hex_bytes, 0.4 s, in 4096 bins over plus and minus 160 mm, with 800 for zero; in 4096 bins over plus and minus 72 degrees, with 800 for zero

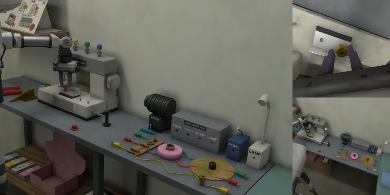R -384 579 1822, 1 100 1, -99 1 11, 32. Base. Camera 708, 2 33 94, 100 -5 0

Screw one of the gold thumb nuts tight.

8027FF8007F97F7256B6A800800800
